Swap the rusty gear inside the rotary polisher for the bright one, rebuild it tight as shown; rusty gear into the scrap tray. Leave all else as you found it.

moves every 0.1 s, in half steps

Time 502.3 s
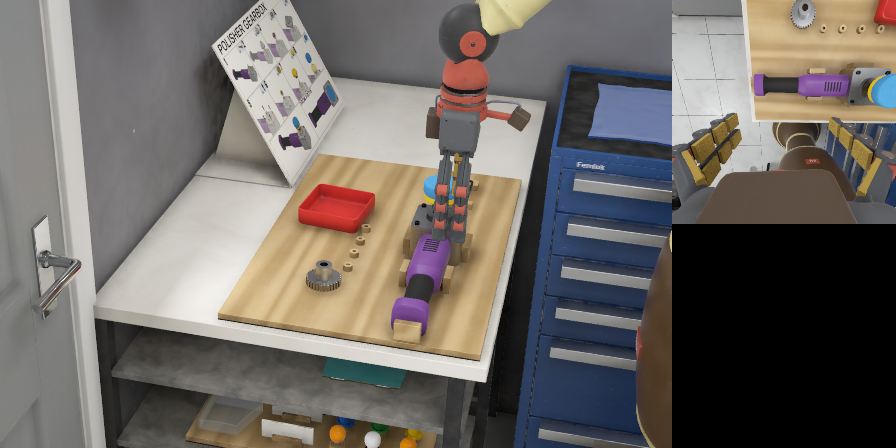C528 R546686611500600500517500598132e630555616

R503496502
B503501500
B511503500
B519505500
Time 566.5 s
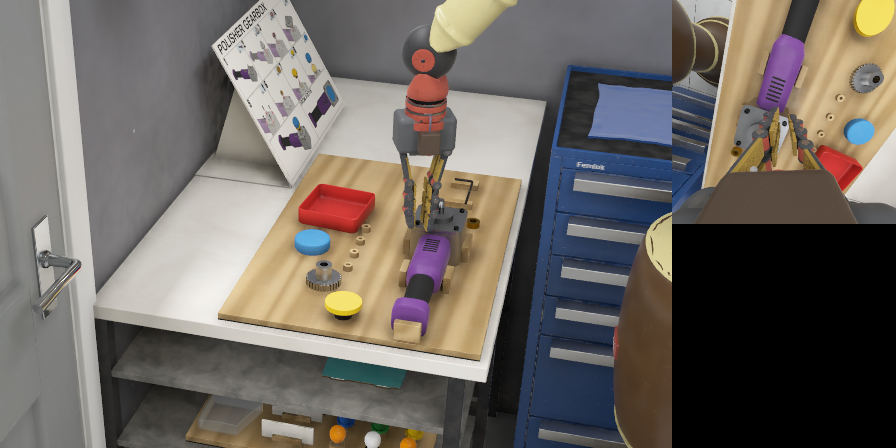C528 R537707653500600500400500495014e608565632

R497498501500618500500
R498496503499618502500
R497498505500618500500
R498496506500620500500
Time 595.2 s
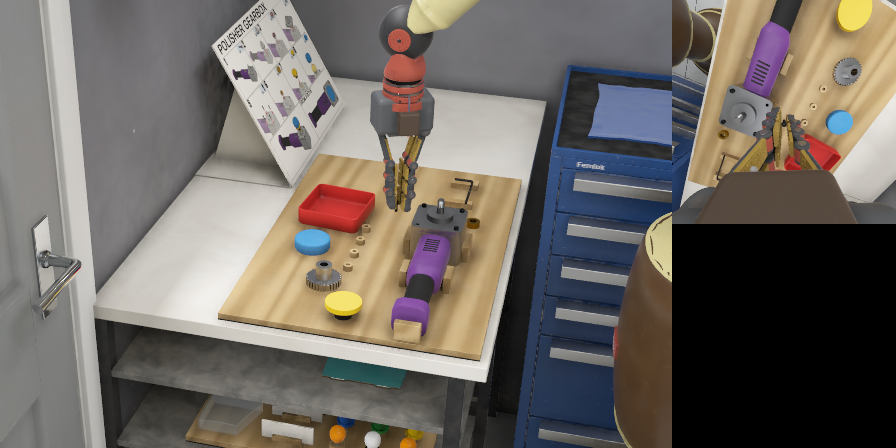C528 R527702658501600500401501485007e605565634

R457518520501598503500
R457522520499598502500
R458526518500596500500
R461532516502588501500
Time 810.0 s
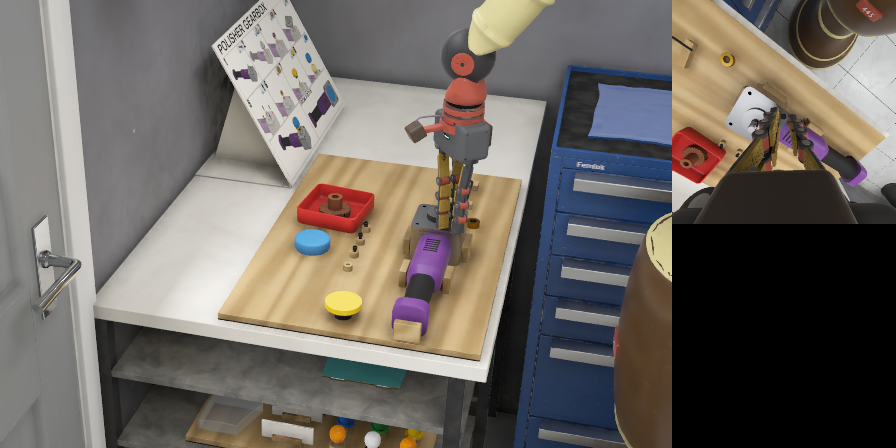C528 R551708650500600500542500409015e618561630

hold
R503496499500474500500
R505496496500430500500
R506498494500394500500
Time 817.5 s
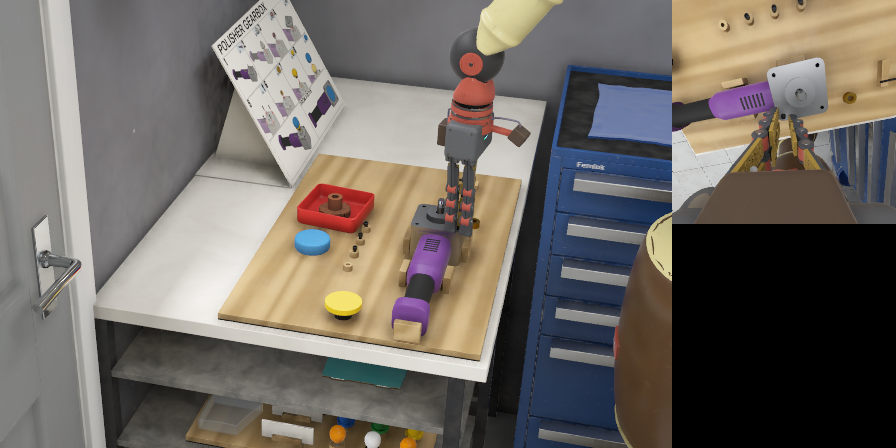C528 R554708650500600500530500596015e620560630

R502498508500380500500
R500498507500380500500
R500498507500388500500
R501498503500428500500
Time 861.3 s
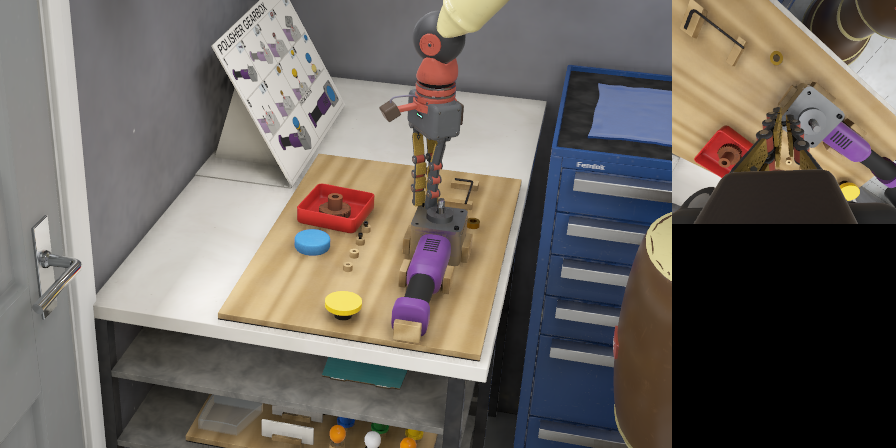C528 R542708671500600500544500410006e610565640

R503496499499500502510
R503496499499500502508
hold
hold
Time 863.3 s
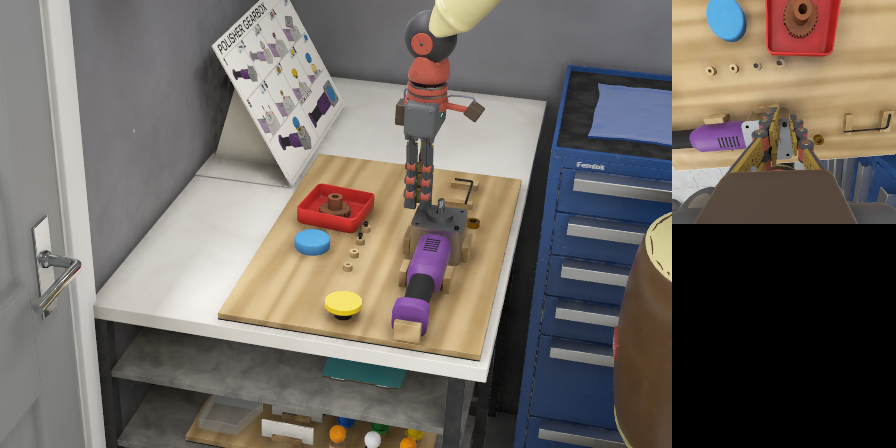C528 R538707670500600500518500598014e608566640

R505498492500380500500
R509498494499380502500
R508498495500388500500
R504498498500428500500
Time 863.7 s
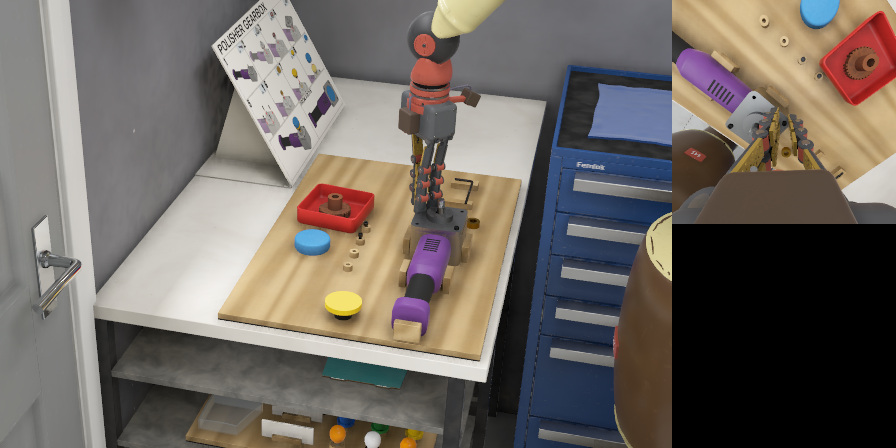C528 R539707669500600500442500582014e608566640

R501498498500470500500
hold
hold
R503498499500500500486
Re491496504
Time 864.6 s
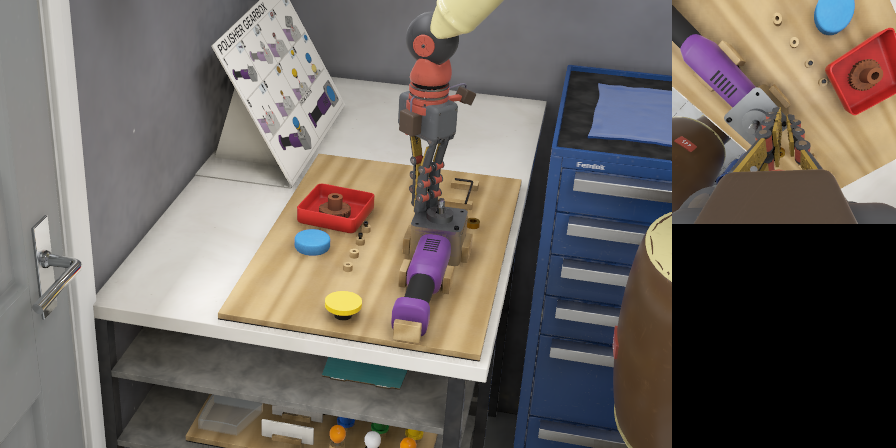C528 R539708669500600500437500578008e608566640

hold
hold
R501496498500508500500
R501496503500548500500
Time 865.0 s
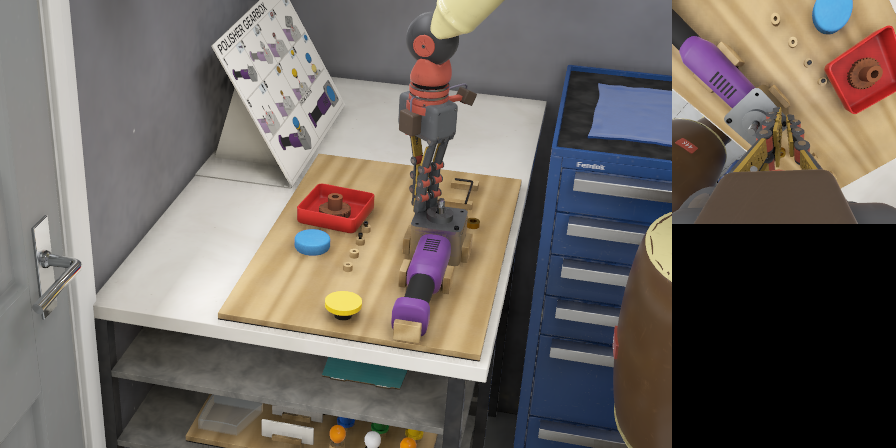C528 R539708669500600500441500581007e608566640

R500496504500590500500
R500496504500614500500
R501496506502618501500
R503496507502620501500
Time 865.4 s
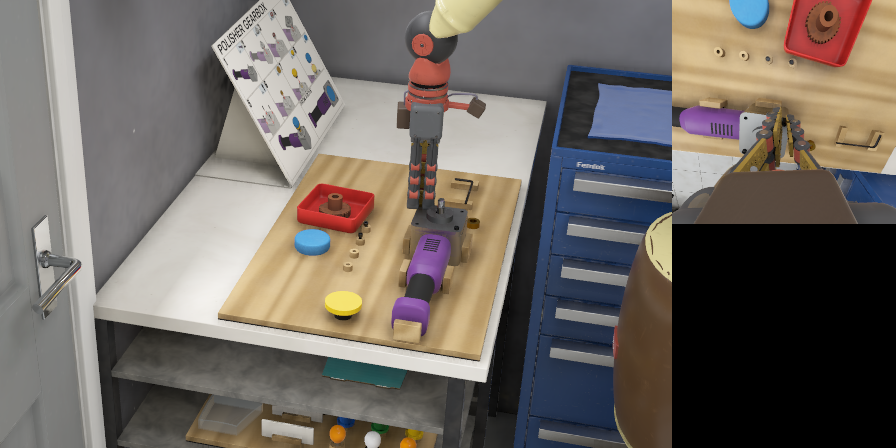C528 R539708670500600500515500599006e608566640

R504496505500620500500
R506496506500620500500
R507496504500620500500
R508496503500620500500
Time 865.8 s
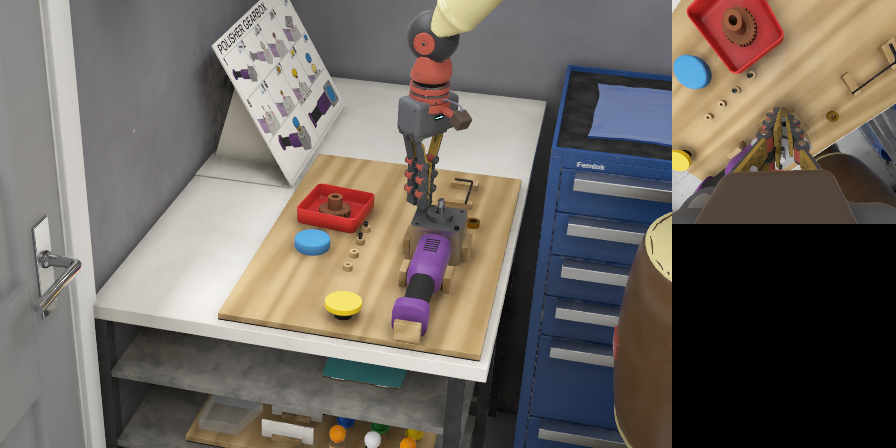C528 R539708671500600500584500554006e608566641

R509496501500620500500
R507496500500620500500
R508496498500620500500
R507496497500620500500
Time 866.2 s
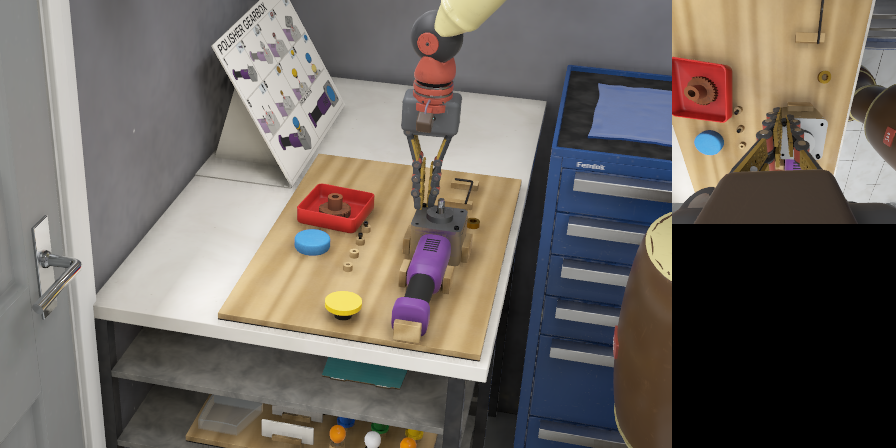C528 R541708672500600500596500474006e609566641

R508496495500620500500
R506496494500620500500
R504496493500612500500
R503496495500574500500
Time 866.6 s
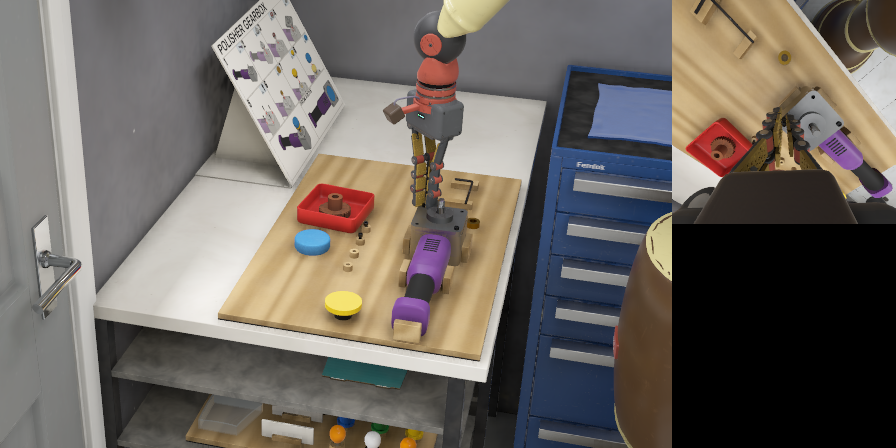C528 R542708671500600500549500413006e610565640

hold
hold
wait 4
R501496498499500502510
R501496498499500502506
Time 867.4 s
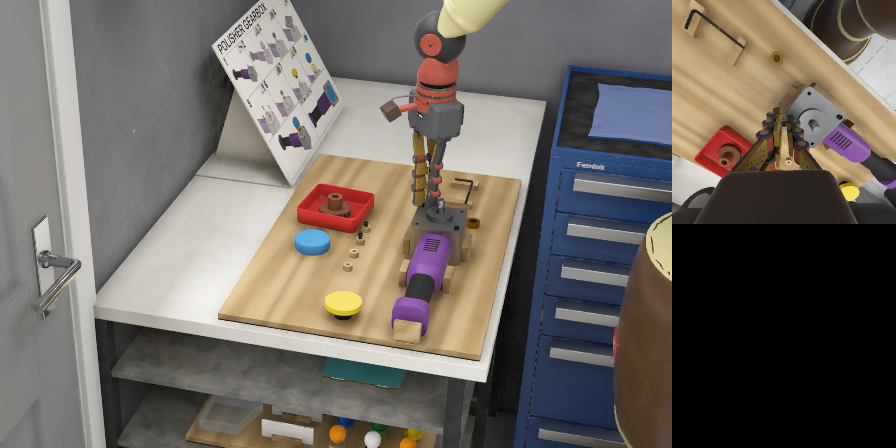C528 R542708671500600500544500410006e610565640

hold
hold
hold
hold
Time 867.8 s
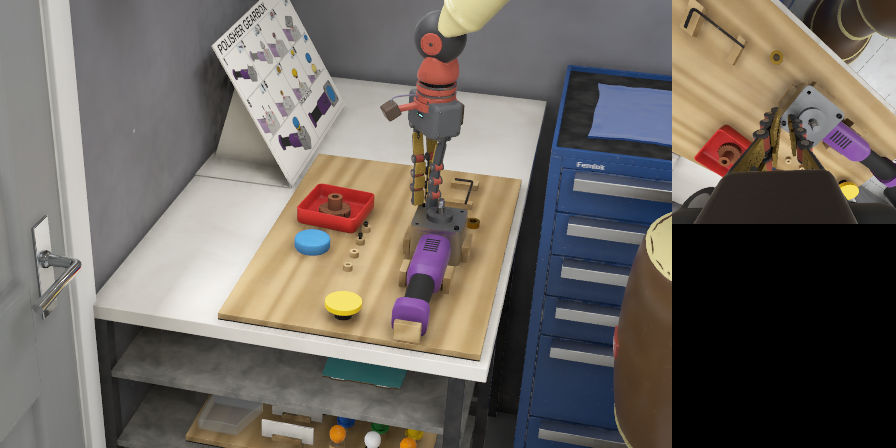C528 R542707671500600500544500410012e610565640

R502496501500498500500
R500490500500496500500
R497484501500486500500
R494478501500472500500
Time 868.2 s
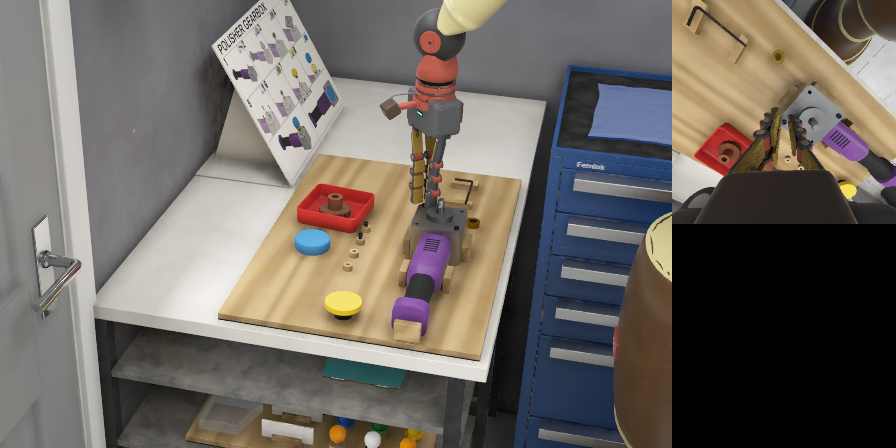C528 R541706671500600500548500412012e610565640

R489476502500454500500
R483478504500434500500
R480486506500418500500
R477496507500408500500
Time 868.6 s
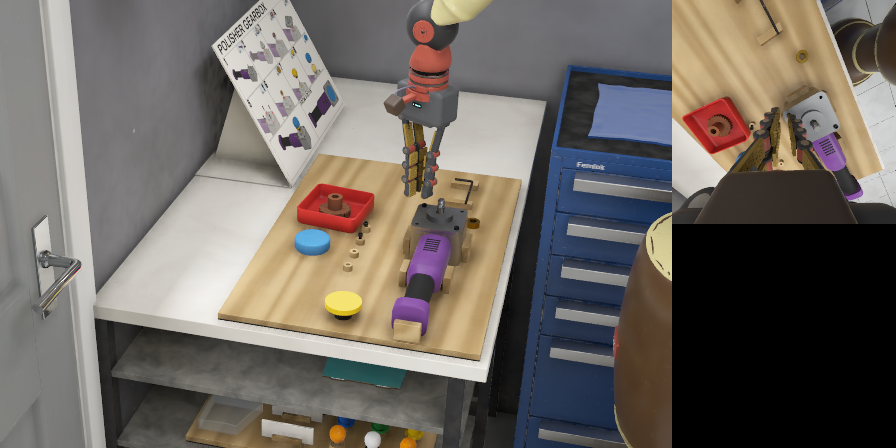C528 R538703671500600500580500440012e610564640

R475502506500402500500
R473504504500400500500
R475506506500400500500
R474508507499398502500
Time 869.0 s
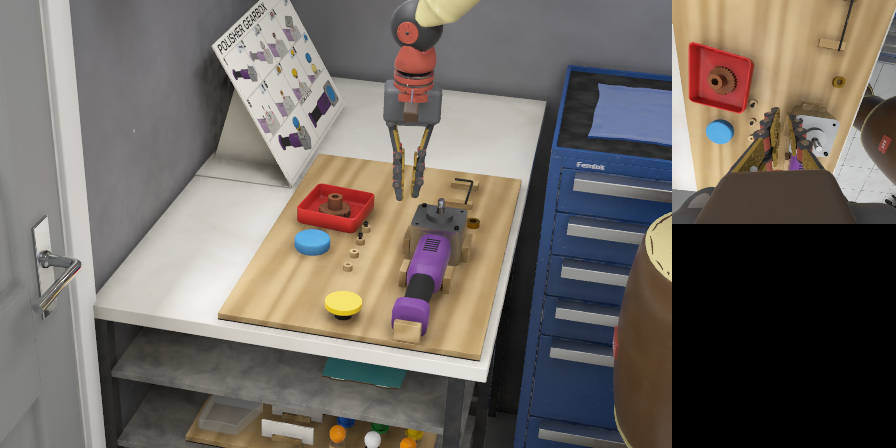C528 R532704673500600500600500505012e605567641

R475510506499398502500
R475514506502398501500
R475516506502400501500
R475520506500400500500
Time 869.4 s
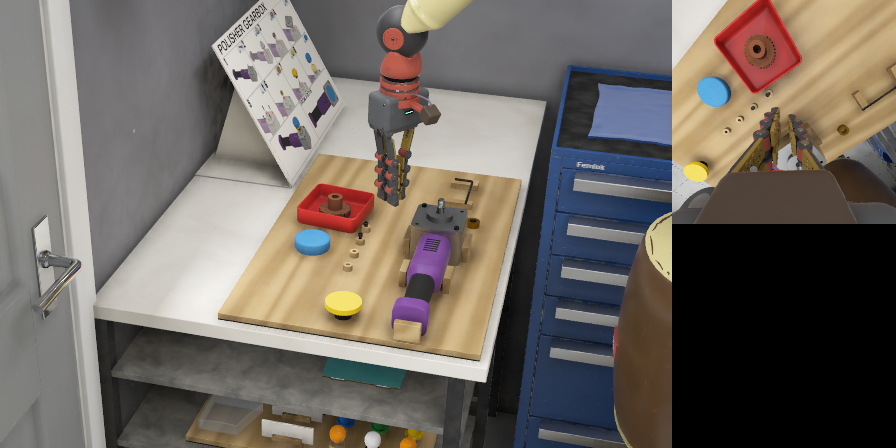C528 R527707674500600500572500569012e600571643

R475522506499402502500
R478528505499406502500
R481528504501420503500
R486528503502438501500
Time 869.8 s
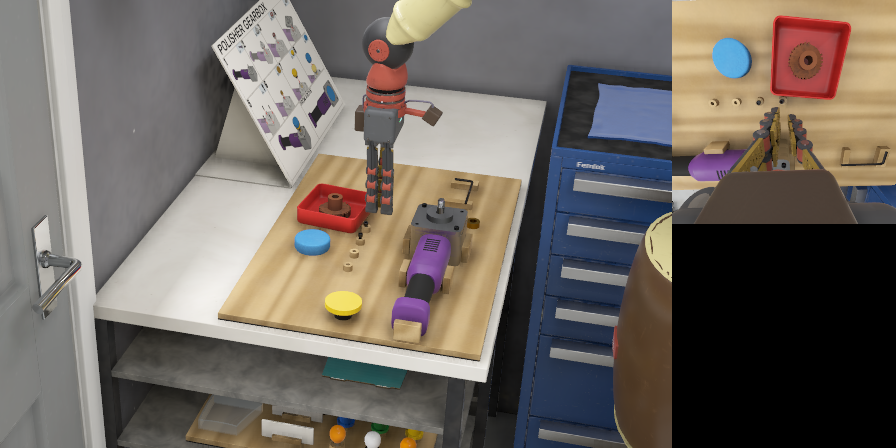C528 R522713675500600499516501599012e595575645

R492524502502458501500
R496516500500476500500
R497506501500488500500
hold
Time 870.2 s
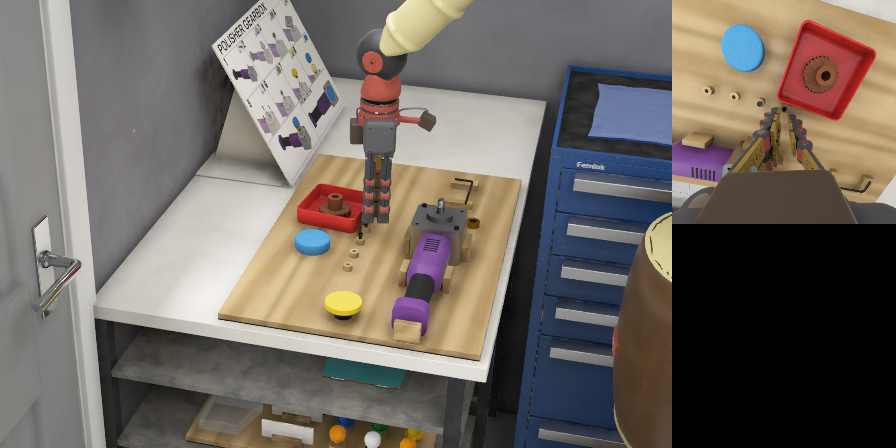C528 R520717676501600500495500600012e592578646

hold
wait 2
R503498499
hold
hold
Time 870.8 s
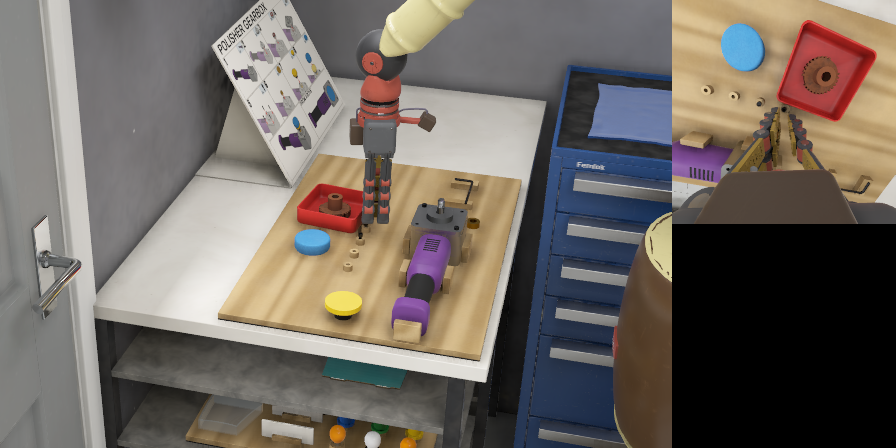C528 R520717676500600500495500600012e592578646

hold
R494500501
R487504501
R488512500
R496514500
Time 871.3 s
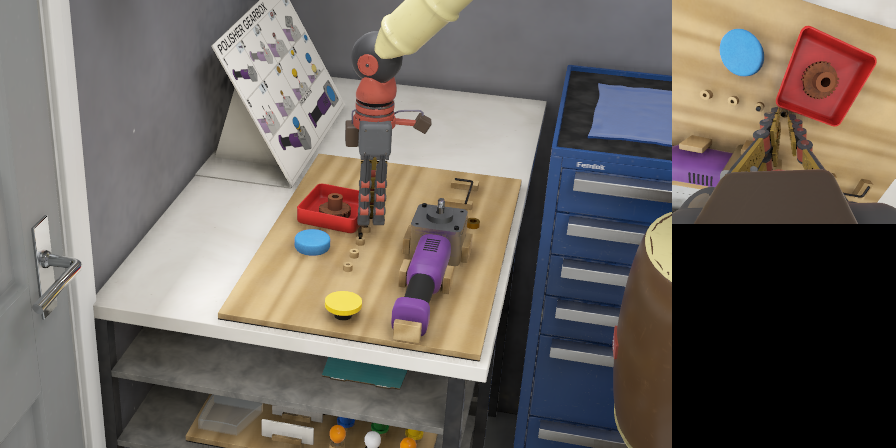C528 R518719676501600500495500600012e590580646

R503510499
R503500499501500503500
hold
R503496499
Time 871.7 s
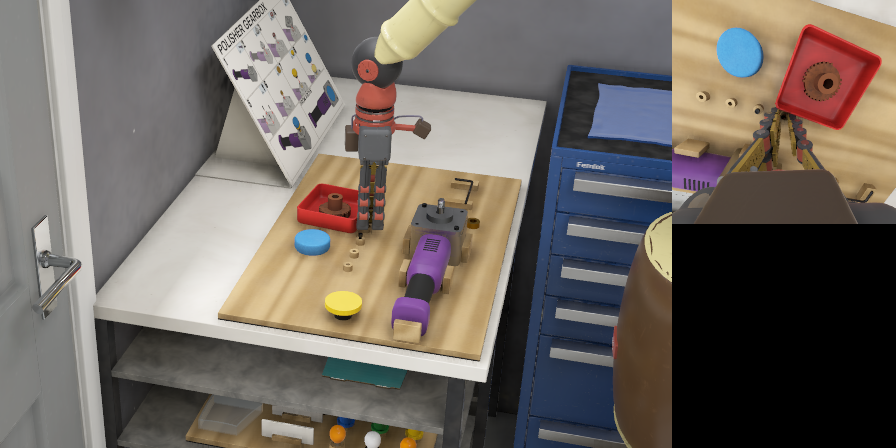C528 R518720676500600500495500600012e590581646

hold
hold
R503496499500500500488
R503496499
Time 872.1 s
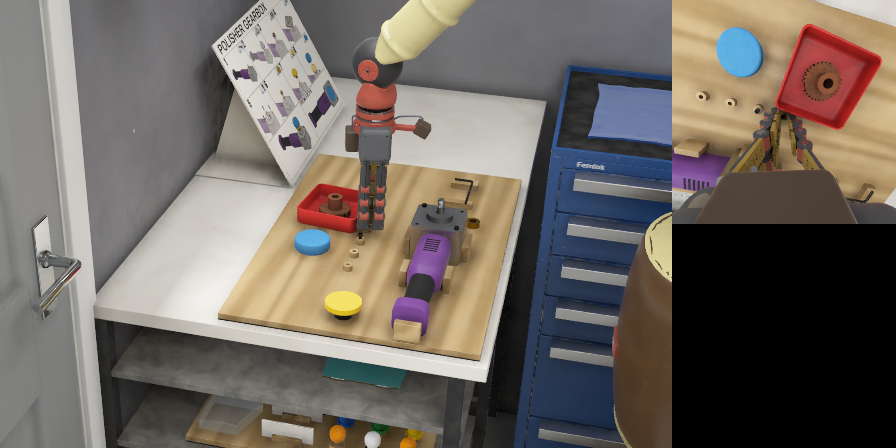C528 R518720676500600500495500600012e590581647

hold
hold
hold
hold
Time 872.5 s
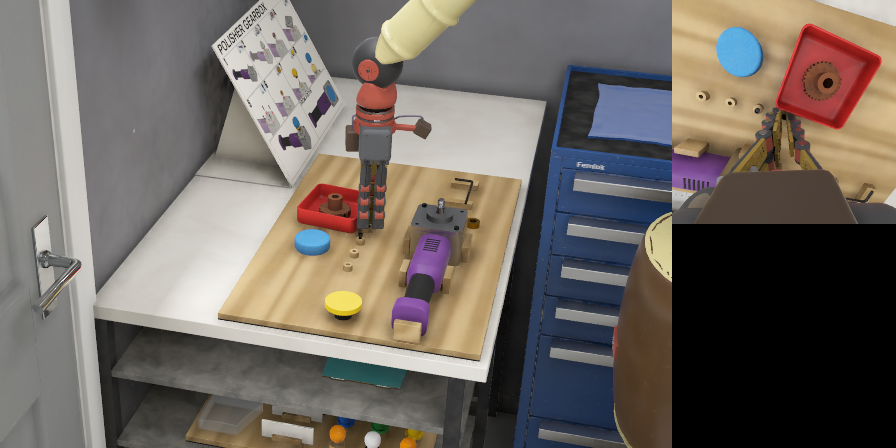C528 R518720676500600500495500600007e590581647

hold
hold
hold
hold
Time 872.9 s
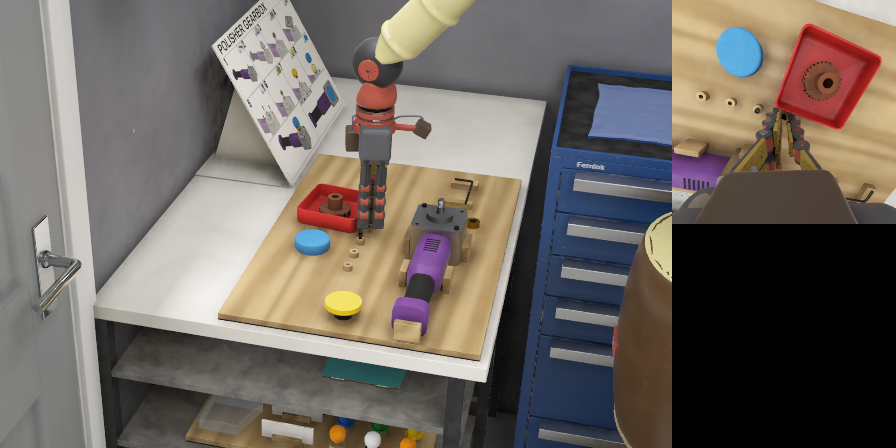C528 R518720676500600500495500600007e590581647

R501494498
R501488498
R501478498
R503466499
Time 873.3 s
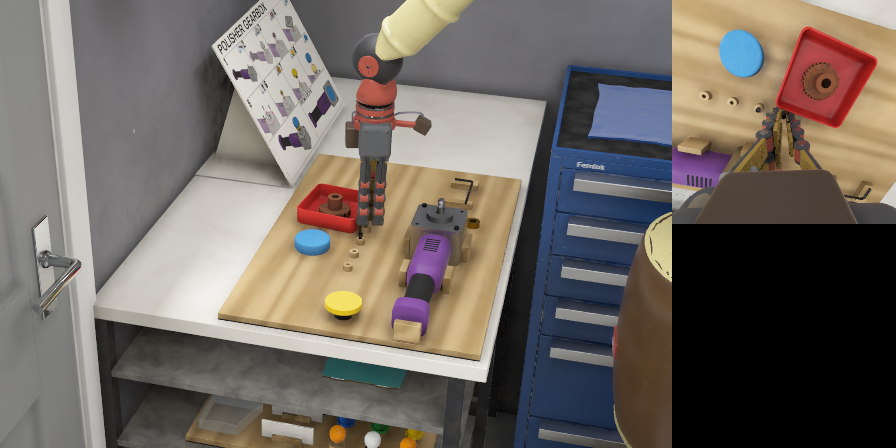C528 R518718676500600500495500600007e591580646

R506456499500494500500
R511448498500484500500
R522446495500468500500
R536446492498448499500
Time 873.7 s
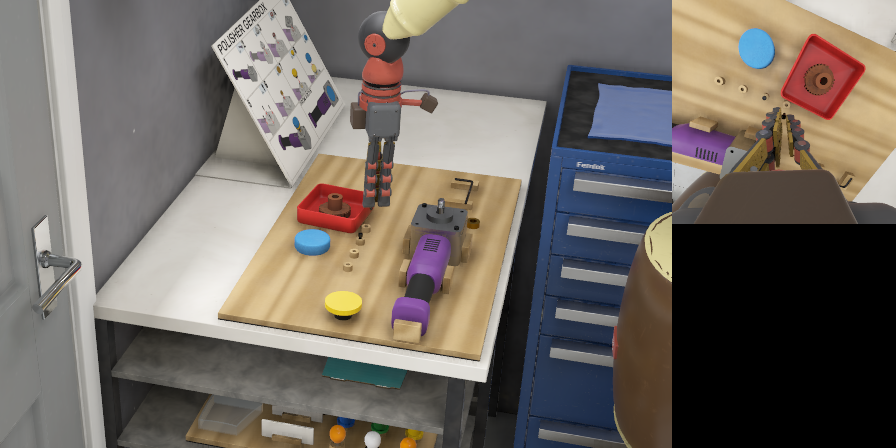C528 R521708675499600500479500598007e596574644

R549450491500430500500
R558456487501416498500
R564464486501406498500
R564470486499402497500
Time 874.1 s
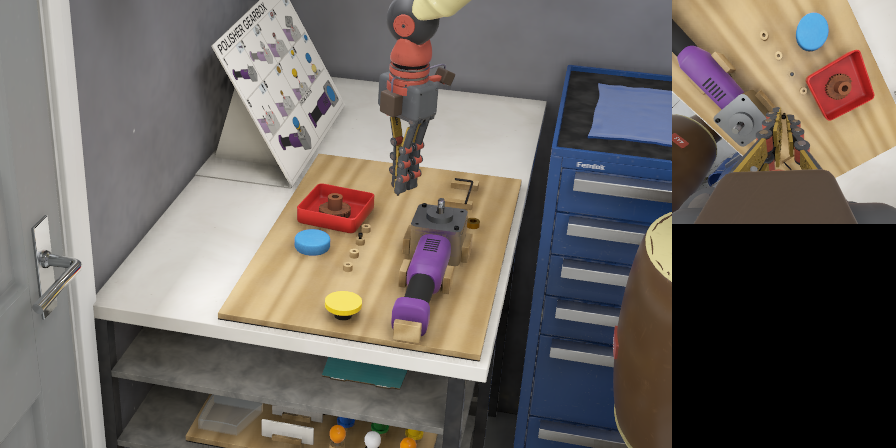C528 R532700673499600500427499569007e606566641

R564476486499402497500
R565478487501402498500
R565484487500402500500
R564490486500404500500
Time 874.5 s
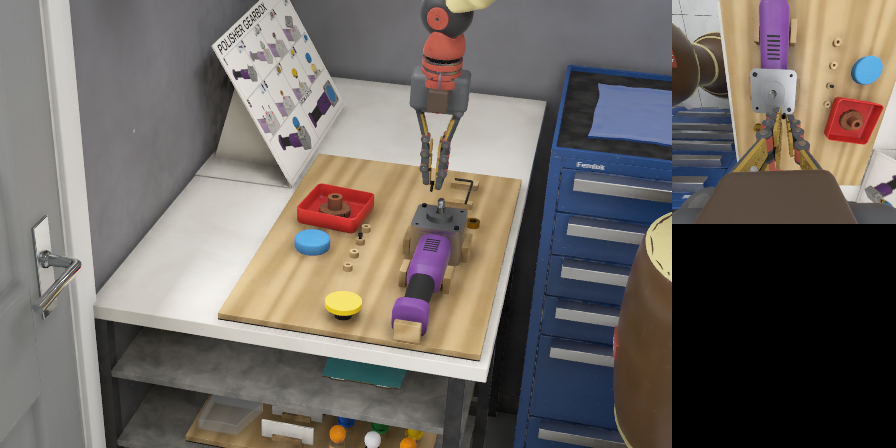C528 R545697670499600500400499507007e617561637

R558498487498412499500
R550506489501424498500
R539512491501440498500
R527514496500460500500
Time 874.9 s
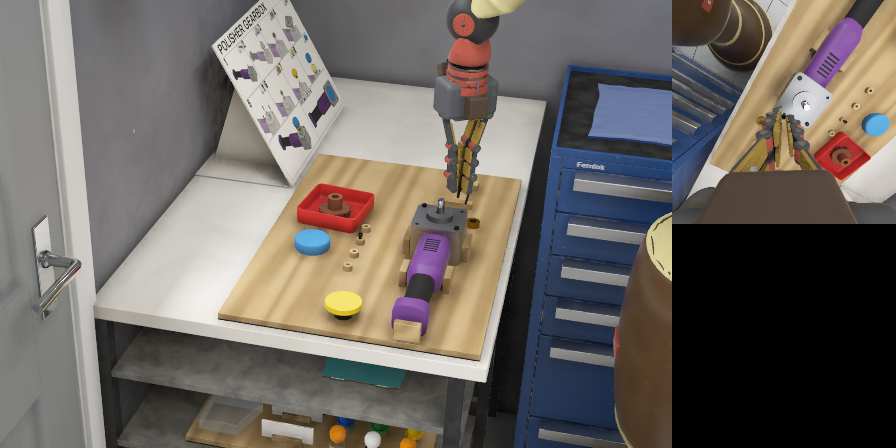C528 R554699668500600500409500459007e622558635

R515512498500478500500
R508510498
R506506499
R503500499500500500500
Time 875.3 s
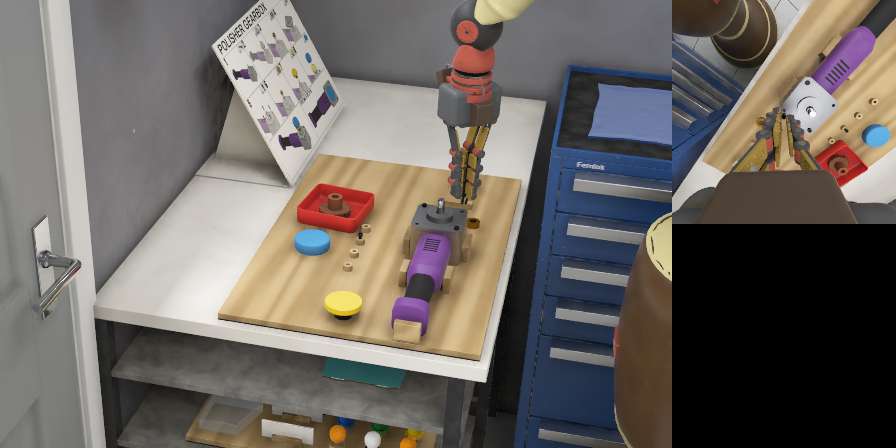C528 R555701668500600500412500453007e622559635

hold
hold
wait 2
R503508499
R503518499
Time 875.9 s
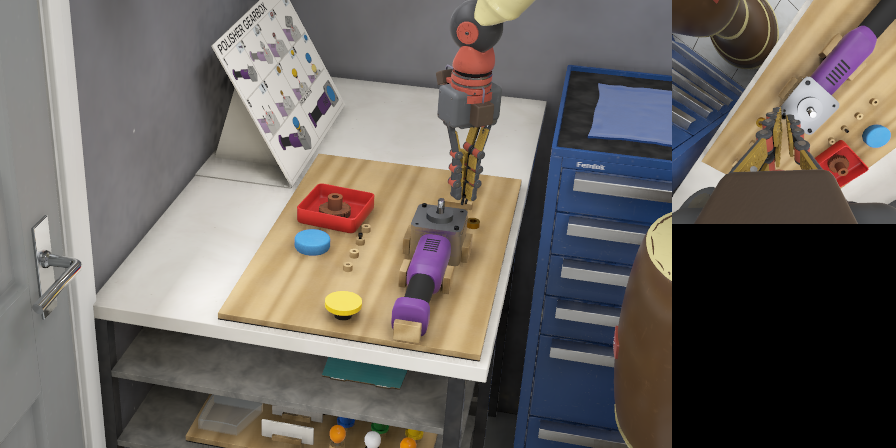C528 R555703668500600500412500453007e622559636

R503520499
R503510499
R503502499
hold
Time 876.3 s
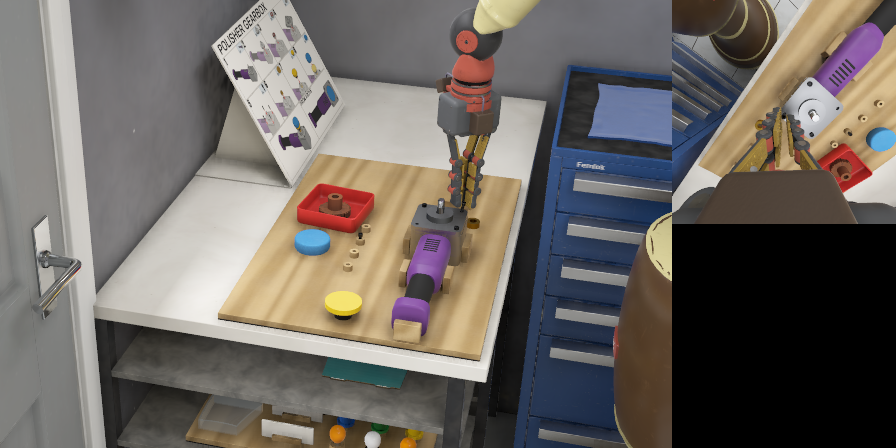C528 R555705668500600500412500453007e620560636

R503498499
hold
hold
R502504501
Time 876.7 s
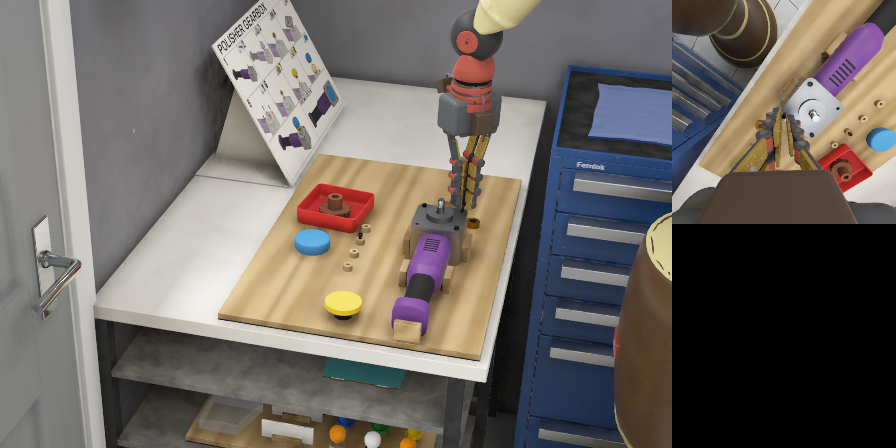C528 R555705668500600500412500453007e620560637

R502512501
hold
hold
hold
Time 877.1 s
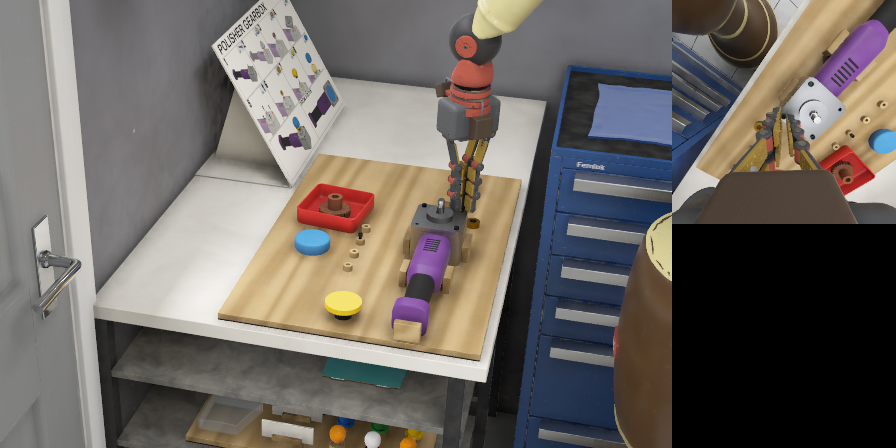C528 R555707668500600500412500453007e619561637

R503498499
R503498499
R501498498500490500500
R500500500500470500500
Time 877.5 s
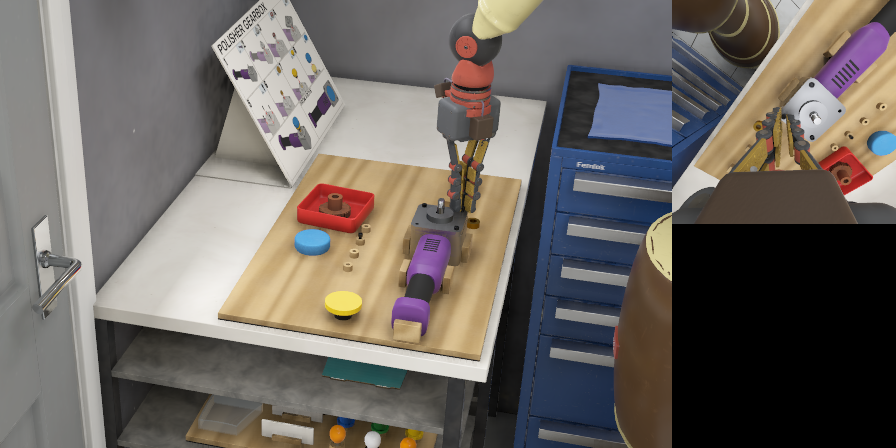C528 R555707668500600500414500449007e619561637

R500500500500492500500
R505500503500550500500
R508496503500600500500
R511496502500618500500
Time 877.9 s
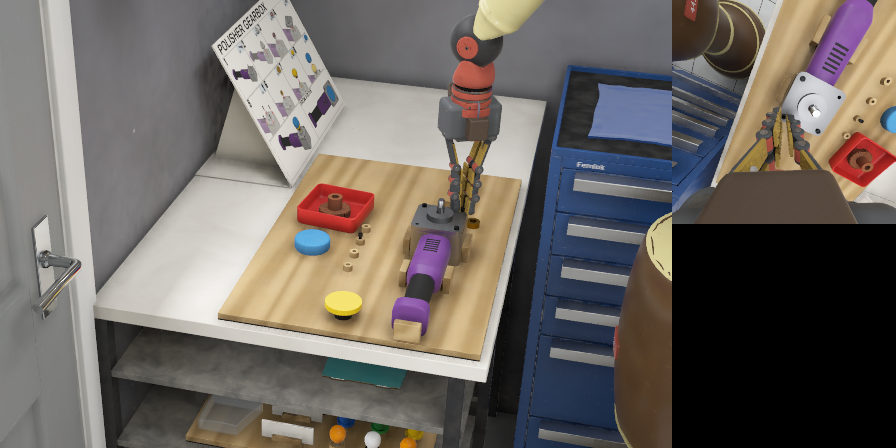C528 R556708668500600500401500485007e619561637

R511496502500620500500
R510496499500620500500
R511496498498620499500
R509496496498622499500
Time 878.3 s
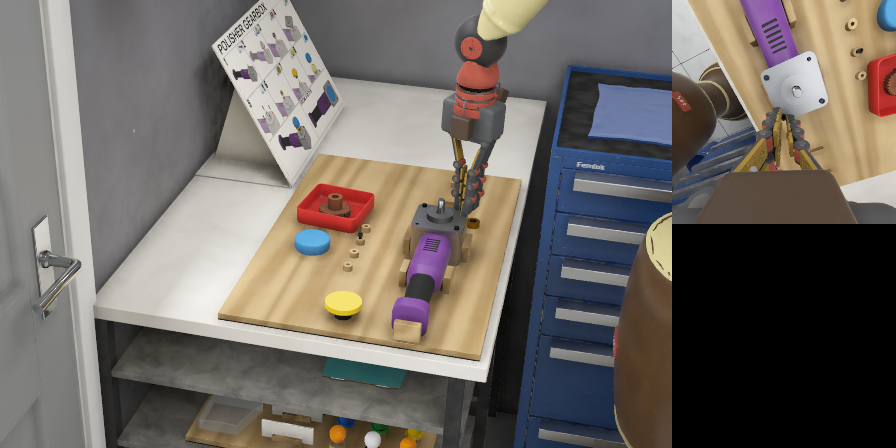C528 R557708668499600500423500564007e620561637

R509496494500620500500
R507496493500620500500
R505496492500620500500
R504496490498620499500
